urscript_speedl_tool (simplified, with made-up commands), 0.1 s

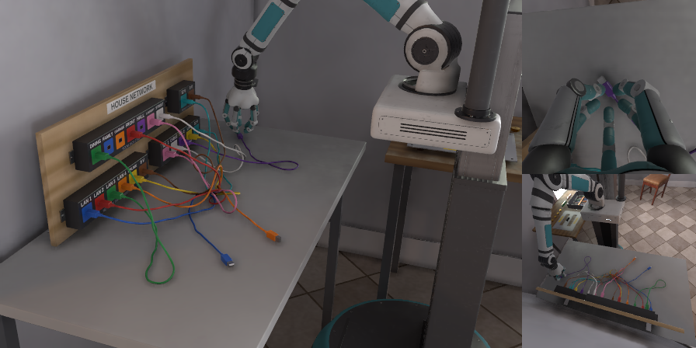R -49 663 1829, -5 98 20, 24 21 -95, 30, tips 0 -23 146, 22 -7 147, 14 19 146, -14 18 147, -22 -7 146. Base. Camera 707, 1 41 91, 100 -3 0

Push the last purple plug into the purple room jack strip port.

speedl(in_tool([0.006, -0.007, 0.073, -0.14, 0.02, -0.04]), a=5)
rq_move(206)
set_thumb([0.000, 0.000, 0.000])
set_index([0.000, 0.000, 0.000])
set_middle([0.000, 0.000, 0.000])
set_ring([0.000, 0.000, 0.000])
set_little([0.000, 0.000, 0.000])
set_base([0.000, 0.000, 0.00])
